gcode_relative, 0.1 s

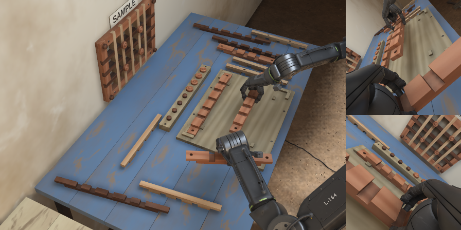R 465 -198 108, 0 7 -100, 100 0 0, 30, tips 13 17 104, 20 59 105, 5 60 105, -8 35 47, -18 35 43. L 440 110 108, 0 0 -100, -41 91 0, 30, tips 13 -18 104, 20 -60 105, 5 -60 105, -9 -35 47, -18 -35 43. Base. Camera 265 913 1102, 30 -64 -71, -90 -44 1

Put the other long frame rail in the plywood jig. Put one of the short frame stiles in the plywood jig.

T1 G91 G1 X0.0 Y0.0 Z0.0 A0.0 B0.0 C0.0 S15.0
T2 G91 G1 X0.0 Y0.0 Z0.0 A0.0 B0.0 C0.0 S15.2
M100 (base) -9.6 -0.4 0.0
